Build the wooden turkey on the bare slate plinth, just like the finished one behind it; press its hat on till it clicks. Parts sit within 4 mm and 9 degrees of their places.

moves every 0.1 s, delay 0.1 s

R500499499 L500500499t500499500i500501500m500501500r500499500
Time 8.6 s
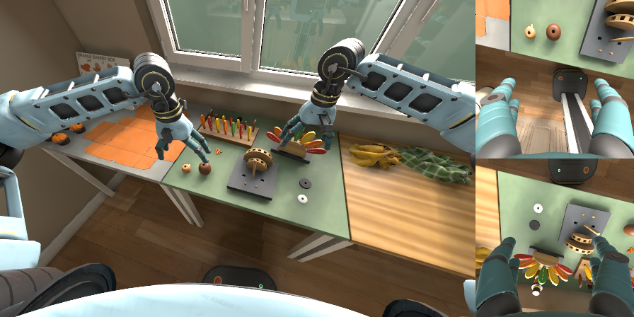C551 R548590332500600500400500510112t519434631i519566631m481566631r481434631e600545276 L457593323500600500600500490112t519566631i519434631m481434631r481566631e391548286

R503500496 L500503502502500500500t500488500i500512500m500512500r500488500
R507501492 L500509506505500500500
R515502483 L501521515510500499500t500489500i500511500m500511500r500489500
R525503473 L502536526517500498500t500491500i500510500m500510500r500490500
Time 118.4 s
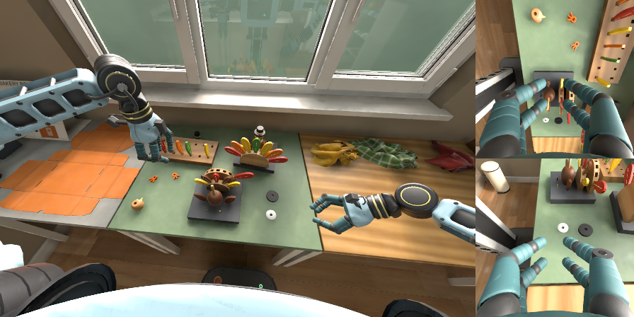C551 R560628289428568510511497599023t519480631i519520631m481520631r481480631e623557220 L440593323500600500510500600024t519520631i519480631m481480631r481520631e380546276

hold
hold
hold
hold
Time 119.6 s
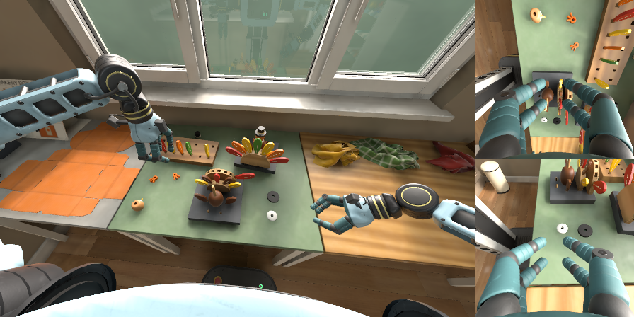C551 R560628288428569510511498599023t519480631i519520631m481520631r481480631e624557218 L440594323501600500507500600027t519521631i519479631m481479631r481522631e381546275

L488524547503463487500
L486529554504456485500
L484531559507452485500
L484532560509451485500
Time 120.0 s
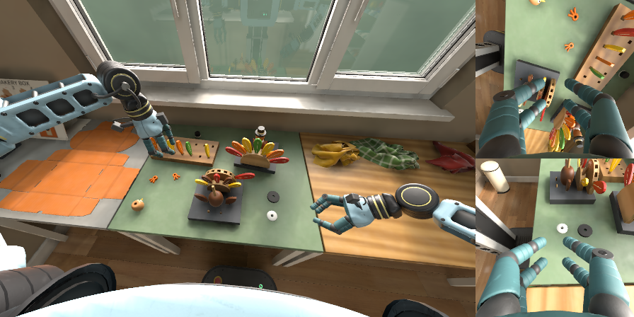C551 R560628288428569510511498599023t519480631i519520631m481520631r481480631e624557218 L438600336512599503473500596028t519522631i519478631m481478631r481522631e382549276

L484532561511450486500
L485532560513450487500e506508508
L485532559514451489500e508509512
L487531557515453491500
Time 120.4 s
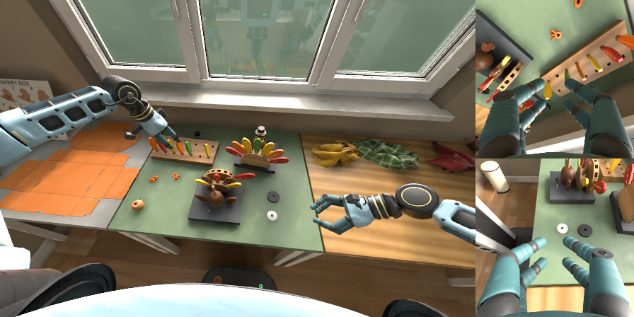C551 R560628288428569510511498599023t519480631i519520631m481520631r481480631e624557218 L434610355521596521429500570028t519522631i519478631m481478631r481522631e383553278

L489529550515458493500
L491526542513465495500
L494521529510475497500
L496516519507483498500
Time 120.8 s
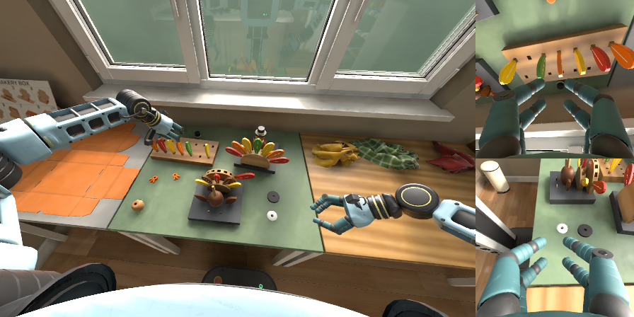C551 R560628288428569510511498599023t519480631i519520631m481520631r481480631e624557218 L430620372514590542405500531028t519522631i519478631m481478631r481522631e387556282

L498512510
L499508504
L500505501
L500503499
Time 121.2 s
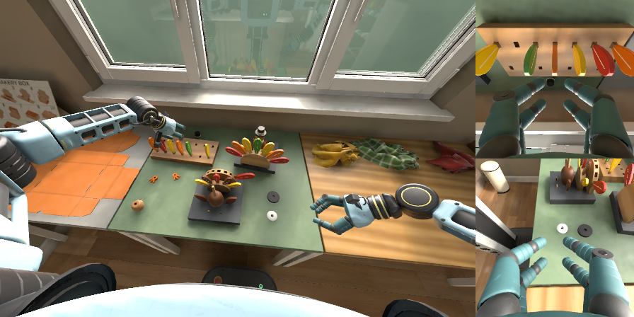C551 R560628288428569510511498599023t519480631i519520631m481520631r481480631e624557218 L429624377509587549401500517028t519522631i519478631m481478631r481522631e389558285

hold
hold
L499500499
hold
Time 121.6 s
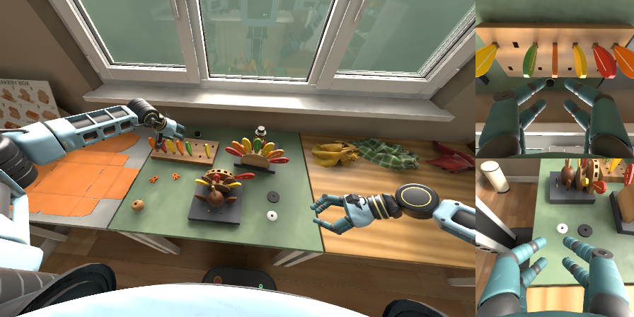C551 R560628288428569510511498599023t519480631i519520631m481520631r481480631e624557218 L429625377509587549401500517028t519522631i519478631m481478631r481522631e389558285

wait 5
L499499499
hold
hold
hold
L500508500500499501500t500496500i500504500m500504500r500496500
L500517500
L501521499i500504500m500504500r500496500
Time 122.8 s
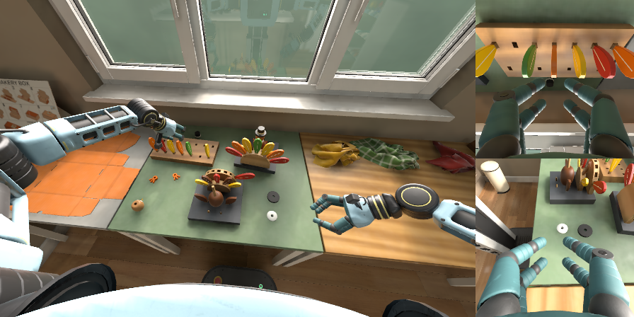C551 R560628288428569510511498599023t519480631i519520631m481520631r481480631e624557218 L428625378508587549401500516027t519521631i519478631m481479631r481522631e389558285

L501519499t500496500i500504500m500504500r500496500
L501512499501500500500i500504500m500504500r500496500
Lt500496500i500504500m500504500r500496500
Lt500496500i500504500m500504500r500496500
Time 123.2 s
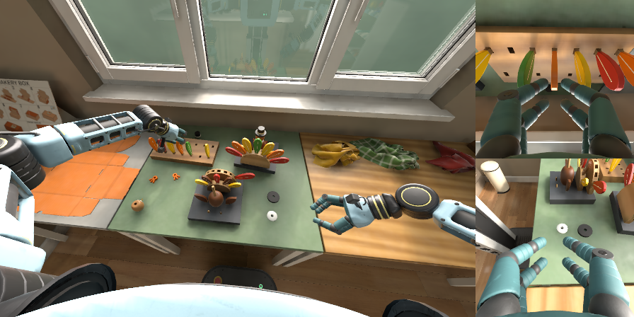C551 R560628288428569510511498599023t519480631i519520631m481520631r481480631e624557218 L429632378507587549401499516015t519515631i519484631m481485631r481516631e390561286

Lt500496500i500504500m500504500r500496500
Lt500496500i500504500m500504500r500496500
Lt500496500i500504500m500504500r500496500
Lt500501500i500499500m500504500r500496500
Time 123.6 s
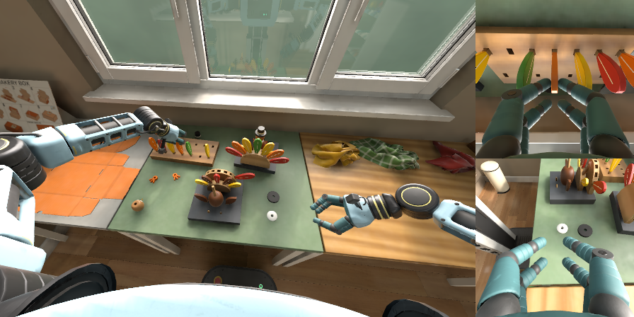C551 R560628288428569510511498599023t519480631i519520631m481520631r481480631e624557218 L429632378507587550401499516008t519511631i519488631m481489631r481512631e390561286

Li500499500m500504500r500496500
Lm500504500r500496500
Lm500504500r500496500
Lt500498500i500504499m500503499r500498499
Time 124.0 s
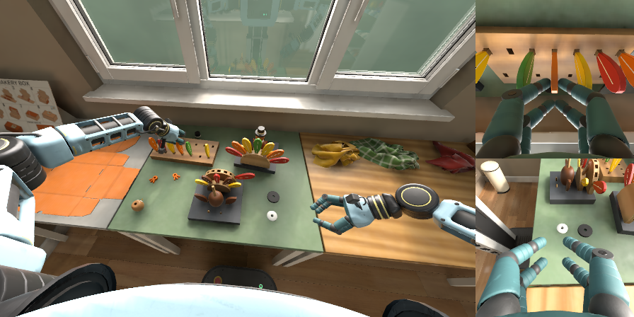C551 R560628288428569510511498599023t519480631i519520631m481520631r481480631e624557218 L429632378507587550401499516009t519512631i519487631m481493631r481508631e390561286

Lt500492497i500513495m500511494r500489495
Lt500496500i500505500m500502500r500497500
Lt500497499i500505498m500506498r500494498
L499498499t500492496i500514493m500514493r500486493
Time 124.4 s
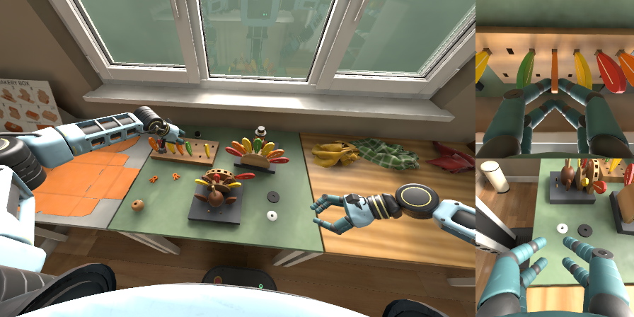C551 R560628288428569510511498599023t519480631i519520631m481520631r481480631e624557218 L429632378507587550401499516006t519511631i519489631m481494631r481507631e390561286

L499492499t500487493i500522488m500522487r500478487
L500481499i500521489
L500461499499502500500t500487494m500522487
L501444499498504501500e495479497
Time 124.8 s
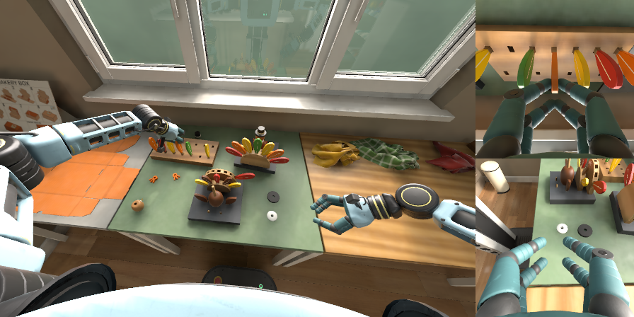C551 R560628288428569510511498599023t519480631i519520631m481520631r481480631e624557218 L429629378507586550401500516003t519510630i519490630m481495631r481506631e390560285

L502434498496508501500e498475498
L507434495494511501500
L523445488491518503500
L541457479488526504500
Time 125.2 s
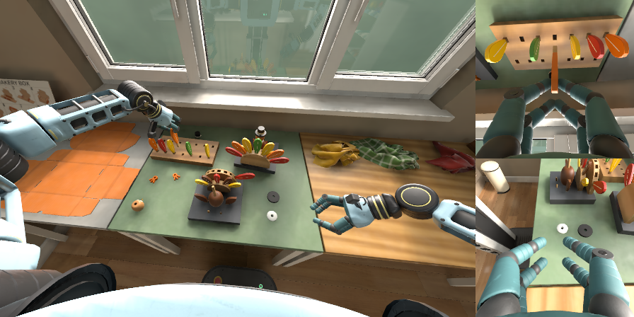C551 R560628288428569510511498599023t519480631i519520631m481520631r481480631e624557218 L430610377510588545403499523003t519510630i519490630m481495631r481506631e389554284

L561474470485532507500
L573487463483537508500
L581499459483538511500
L584505457484539512500
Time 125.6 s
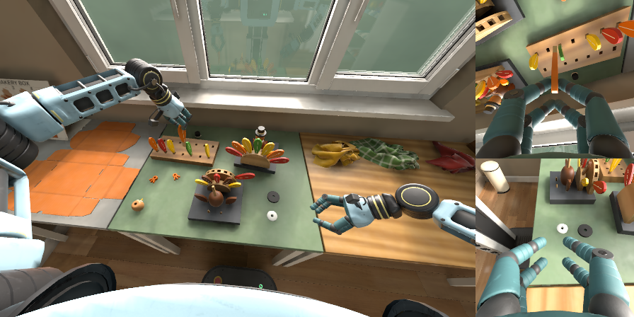C551 R560628288428569510511498599023t519480631i519520631m481520631r481480631e624557218 L447602368515595527415498553003t519510630i519490630m481495631r481506631e394549289

L585510456485538514500
L585512456486538514500e564494531
L584513456488537516500e570496527
L584513456490537516500e578497523
